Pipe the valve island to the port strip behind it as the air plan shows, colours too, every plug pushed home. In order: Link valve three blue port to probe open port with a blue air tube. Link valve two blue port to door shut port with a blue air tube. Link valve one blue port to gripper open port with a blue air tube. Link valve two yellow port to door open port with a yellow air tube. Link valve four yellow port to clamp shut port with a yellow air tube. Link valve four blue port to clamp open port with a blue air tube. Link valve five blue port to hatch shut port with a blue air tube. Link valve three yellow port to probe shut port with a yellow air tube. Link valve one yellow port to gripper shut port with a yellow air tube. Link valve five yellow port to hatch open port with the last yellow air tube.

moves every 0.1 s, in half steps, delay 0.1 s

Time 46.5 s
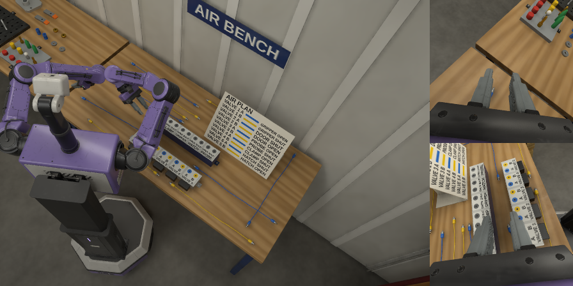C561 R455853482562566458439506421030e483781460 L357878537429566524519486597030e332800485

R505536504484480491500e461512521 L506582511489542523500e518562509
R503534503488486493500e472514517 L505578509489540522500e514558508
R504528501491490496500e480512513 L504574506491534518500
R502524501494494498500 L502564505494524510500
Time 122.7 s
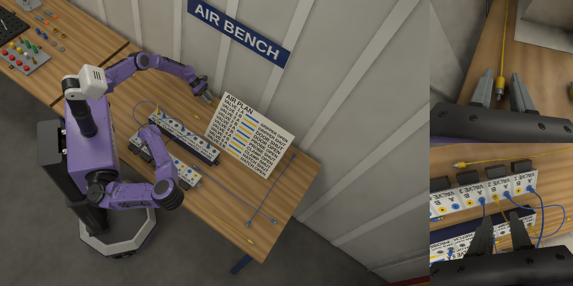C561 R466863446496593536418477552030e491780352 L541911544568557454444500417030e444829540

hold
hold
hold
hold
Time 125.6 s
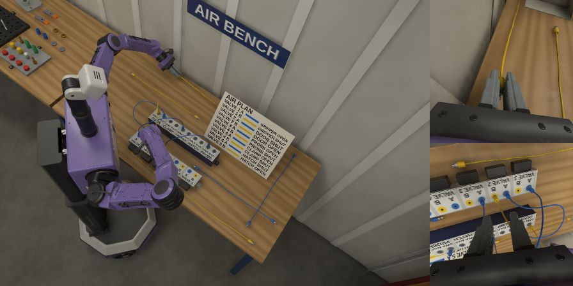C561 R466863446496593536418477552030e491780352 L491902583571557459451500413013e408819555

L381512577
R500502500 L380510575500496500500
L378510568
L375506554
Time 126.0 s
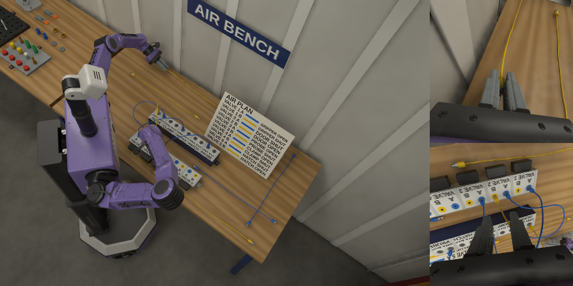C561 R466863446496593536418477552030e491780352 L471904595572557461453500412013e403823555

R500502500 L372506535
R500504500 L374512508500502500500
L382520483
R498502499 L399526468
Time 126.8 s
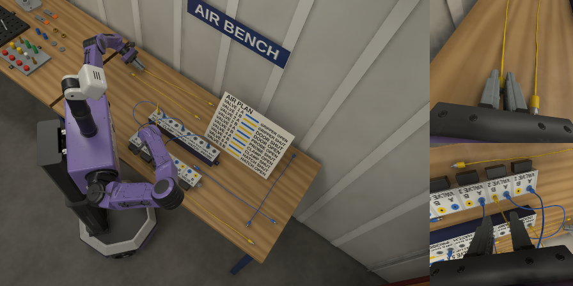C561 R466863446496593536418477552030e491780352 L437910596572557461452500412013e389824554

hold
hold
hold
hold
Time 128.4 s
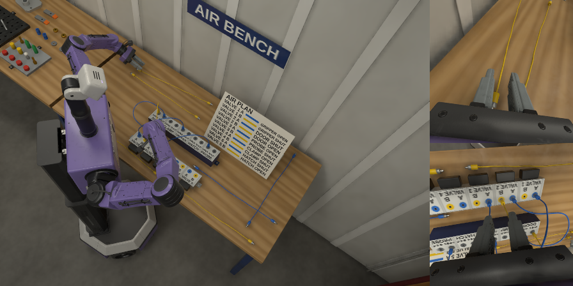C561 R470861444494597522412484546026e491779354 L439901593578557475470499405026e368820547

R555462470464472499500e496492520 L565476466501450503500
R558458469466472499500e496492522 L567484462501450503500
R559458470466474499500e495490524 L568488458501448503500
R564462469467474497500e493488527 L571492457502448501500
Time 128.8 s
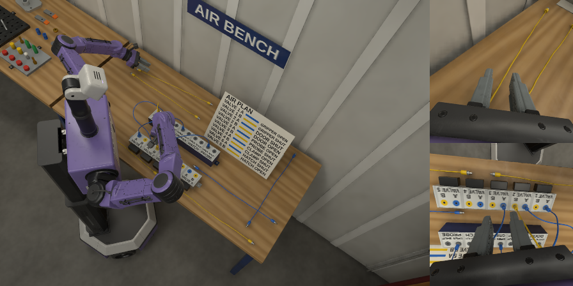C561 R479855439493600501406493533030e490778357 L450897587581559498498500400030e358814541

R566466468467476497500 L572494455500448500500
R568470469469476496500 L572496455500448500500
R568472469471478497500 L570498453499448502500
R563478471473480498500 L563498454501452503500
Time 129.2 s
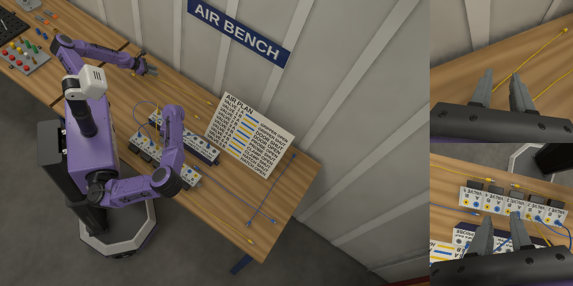C561 R489849434495598483402499520030e489776362 L462896580578559522527500404030e357813540

R555484475477484497500 L555498459501458503500
R537492482486490499500 L534498473502472501500
L519498486
L504500495500494500500
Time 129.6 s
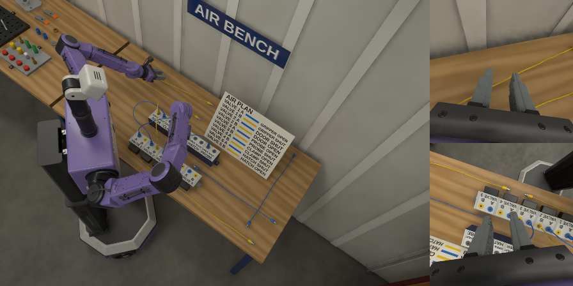C561 R498846430497596471401501512030e488775365 L471895574570559539548501412030e362816544

hold
R500498500
hold
B501500502
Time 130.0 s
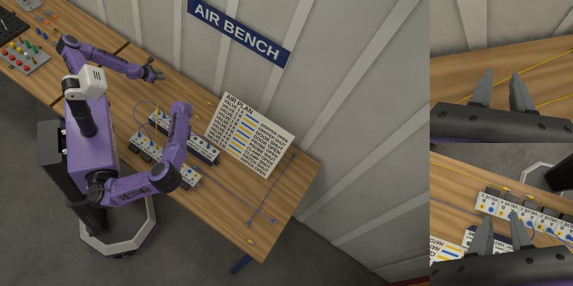C561 R498846430498596470401501512030e488775365 L470895574570559539548501413030e362816544

B503500510
B505500522
L499500502 B508500534
B511500545
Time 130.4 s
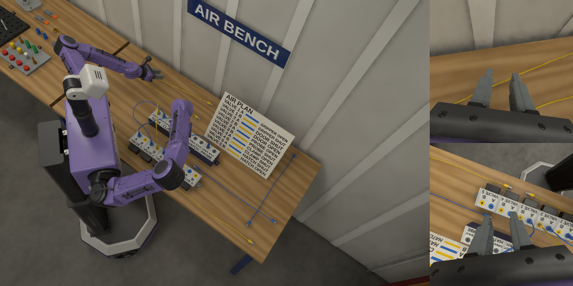C561 R499846434499596471400501508030e491775368 L466895577568560542552501414030e360816543

L497500503 B514501555
R501502503 B516501564
B517501570
R499500502500498500500 B519501575
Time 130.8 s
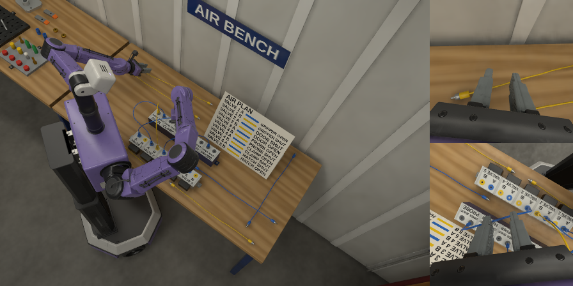C561 R501846453504596471400501491030e502775384 L444895588561560553565501424030e347816538

L497500501 B520502580
B521502583
R499500502 B520502583
B520502580
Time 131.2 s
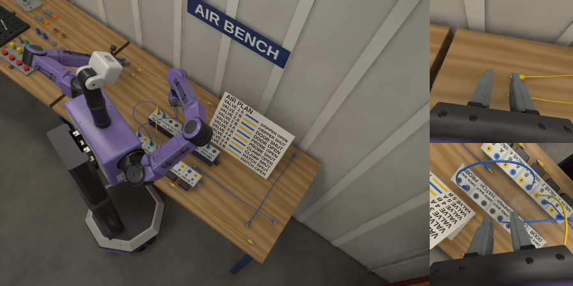C561 R497846482512596473406501465030e517775419 L407895597545560566582501443030e324816521

B520502578
B519501573
B517501567
B514501559
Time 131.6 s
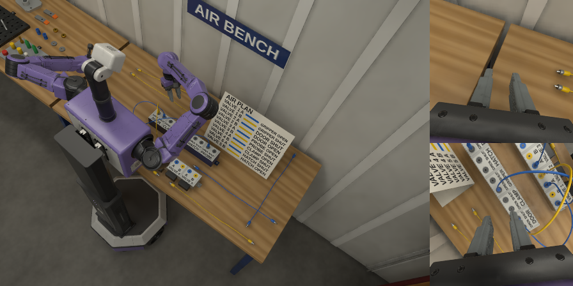C561 R489846504517596476416501446030e521775447 L376895598530560575593501462030e311816506

L501500498 B512501551
B510501541
R501498496e504506501 L503498499 B508501530
B505501518
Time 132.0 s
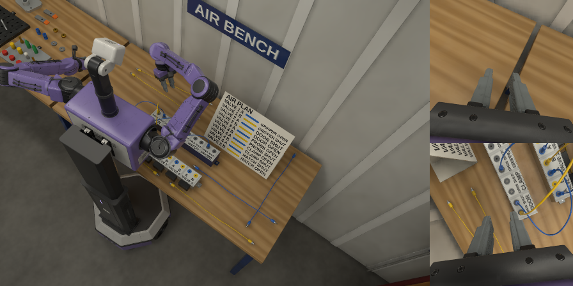C561 R482846515520595478423501436030e521775461 L359896595521560578596501473030e306816497

R505500498500502500500 L506498500
hold
hold
R499500497
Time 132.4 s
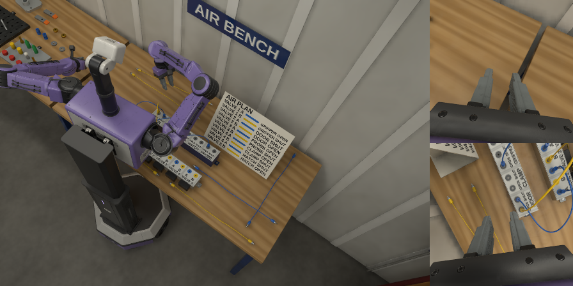C561 R481846517520595478424501436030e522775465 L357895595519560578597501475030e305816495

hold
hold
hold
hold
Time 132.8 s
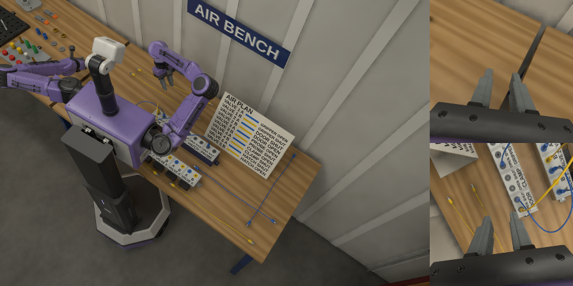C561 R481846517520595478423502436030e522775465 L357895595519560578597501475030e305816495

R514508503496494494500 L512498503500484500500 B500500500
R528516511492488488500 L527496508500468500500
R546528518487484484500 L549494513498456499500
R559538526485482483500 L562494516498452499500
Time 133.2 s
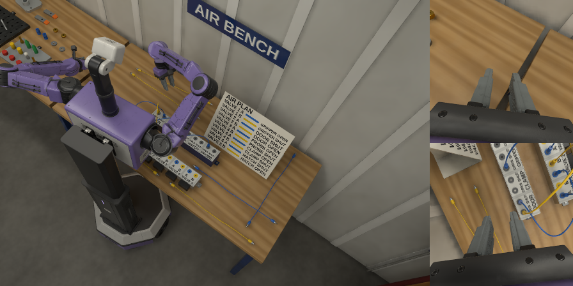C561 R483848517525594477426503433030e521776466 L360895595512560580599500485030e306817498

R570544530484482481500 L580494515498450499500
R575550532484480481500e495540535 L590492512500450500500
R581554534483480478500e497548535 L604490509500448500500
R587558537483478478500e501556535 L612490506500448500500
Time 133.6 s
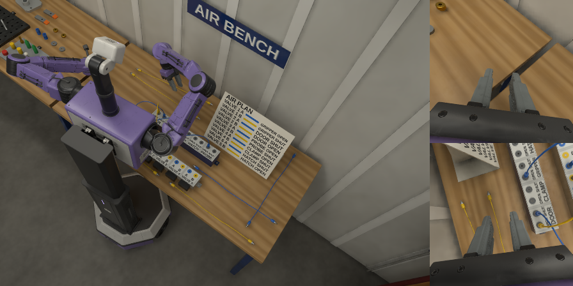C561 R496856523538588471435503424030e519782472 L374894598487560579599500516030e315821521

R592562539484478476500 L624490502500448500500
R596566540485478477500 L632490499500450500500
R598566541485478477500 L637486496501450503500
R597566543485478479500 L638482495501450503500
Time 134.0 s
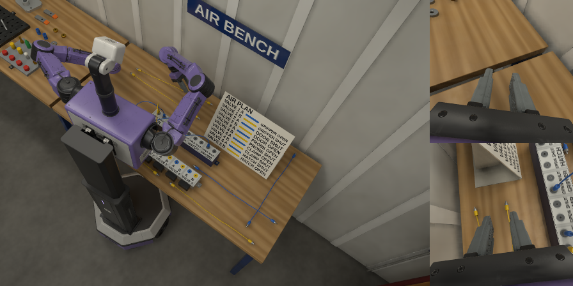C561 R509865529551580468444503418030e519789477 L392893599468560573592499540030e332823539

R596566545487478480500e502580527 L634480493501450503500
R594568544488480480500 L628480493501450503500
R587568541490482481500 L620482492501450503500
R581570539490484483534 L611488492502450501534
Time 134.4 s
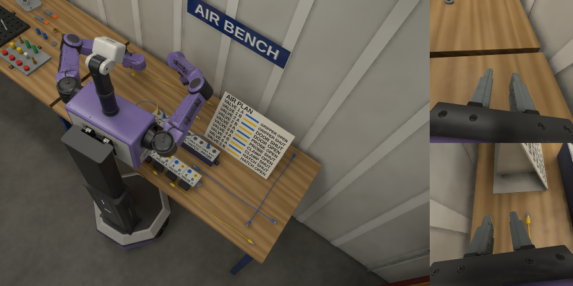C561 R525876536563571468454502411030e519802481 L413890598448559562576501564030e363823553

R568574536491484486500 L594502492502450501500
R557578531493486486500 L576518492502452501500
R539578522496488490500e481576510 L550538492502460501500
R523576513e482568508 L530552495502470501500
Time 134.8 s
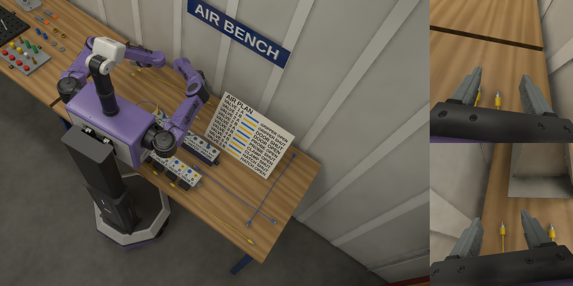C561 R536888541571563469461500408064e516815485 L429890597432558545555501583064e389825553

R510566506e485556505 L512554496500480500500
R503552503501498498500 L503548499
R499532502 L500530500501496498500
L498516499
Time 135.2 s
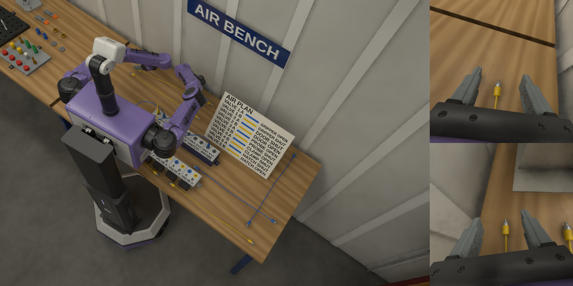C561 R538899543573562470463500407064e513825486 L431899596427557536545501589064e400832549

hold
hold
L500500500
hold
R503510497499502497466 L499510502500498500466
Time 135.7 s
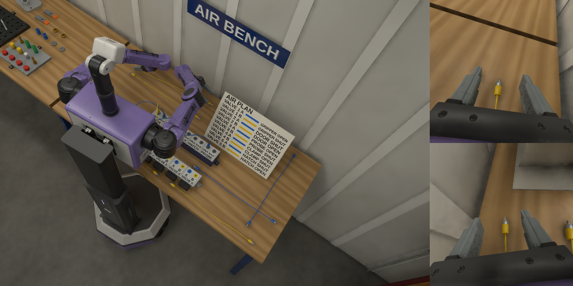C561 R538900543573562471463500407064e512826486 L431900596427558537545500589064e400834548

R507526494498504495500 L499528502500492500500
R509542493497506492500 L499542502500488500500
R509548495497506492500 L500550500500488500500
R506548496 L500546500
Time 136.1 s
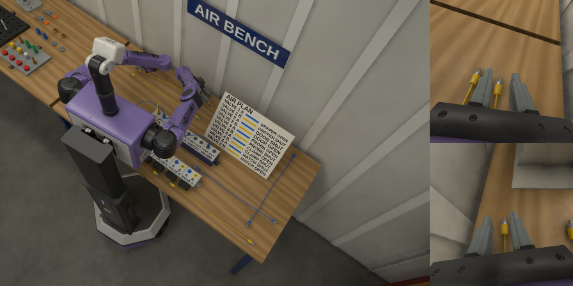C561 R539905542574559468461500408030e508832487 L431905597425557533541500591030e404838546

R503542497 L501542498
R501530498 L501530498
L501518498
hold
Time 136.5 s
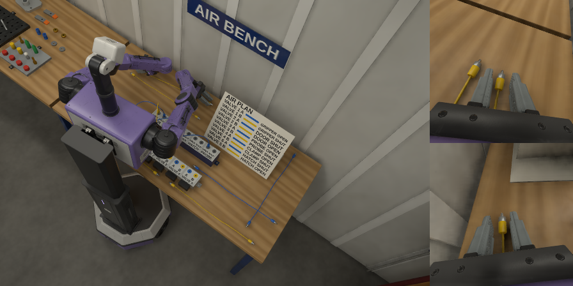C561 R540911541575558467459500409030e504838487 L431911597424557532539500592030e406842543

R500502500 L500502500
R500502500500500500470 L500502500500500500470
hold
hold
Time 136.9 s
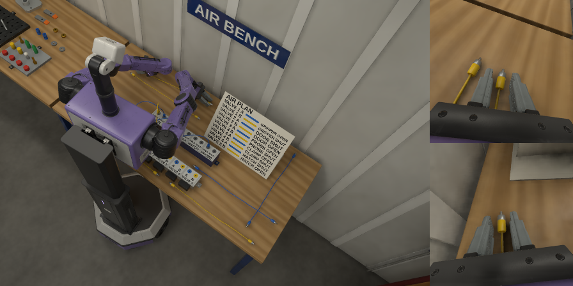C561 R540911541575558467460500409025e503838487 L431911597424557532539500592029e407843543

hold
R500494500 L499496502
R500484500 L499486502
R502474501 L499476502
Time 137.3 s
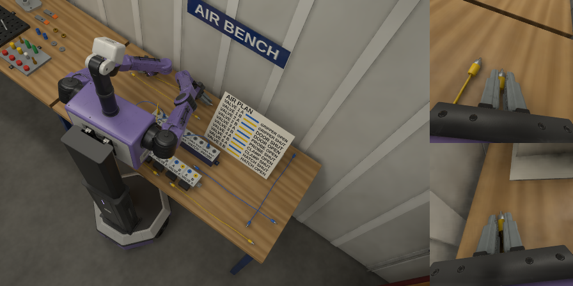C561 R540911541575558467460500409013e503838487 L431911596424557532539500592013e407843543

R500470500 L500470500
R500474500 L499474497
L500482500
R500492500
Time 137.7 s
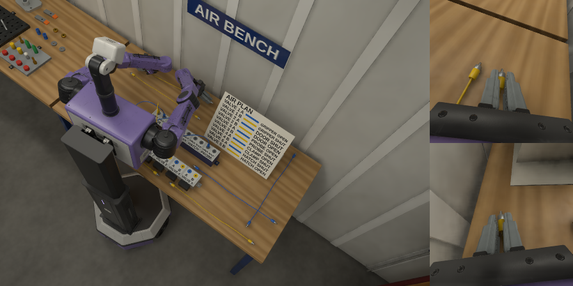C561 R540907542575558467460500409013e506834487 L431907597425557532539500592013e405839545

L500498500
hold
hold
R498478499502502501500e516486498 L501476498498502499500
R496454500503502503500 L501454498495504496500
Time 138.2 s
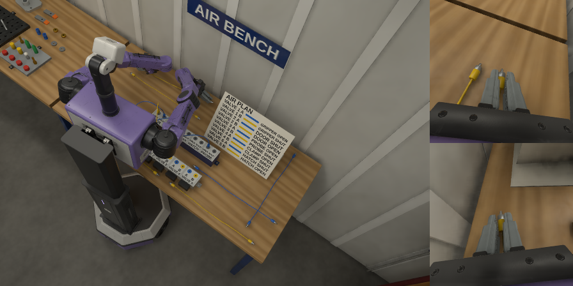C561 R540906542575558467460500409013e507833487 L431906597424557532539500592013e405839545

R491424505509504510500 L500426500488508491500
R484404507517506517500 L493410497480512486500
R477390510522510526500e562402479 L484398496473516481500e410428537
R470384512524510531500e557402471 L474394494470520479500
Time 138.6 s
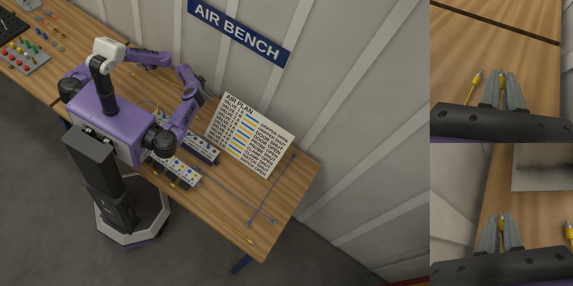C561 R539897542572562468458502409013e513824486 L431897597428562532543503590013e399831549

R464386514525510534500e552416467 L467394496468522479500
R460390514526510536500 L464398499466522478500
R458398513526510536500 L464406499467522476500
R456408513528510537500 L467416502467522476500
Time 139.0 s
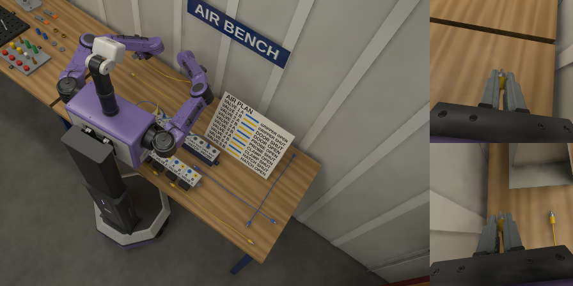C561 R533878544557578475453507412013e522809481 L427880596441575528554512583013e382820554

R456422508528510537500 L473426502467522476500
R455438506529512535500 L479436504467522476500
R456454502529512535500e543482457 L484448507467522476500
R455468499527514534500 L490460509467522476500
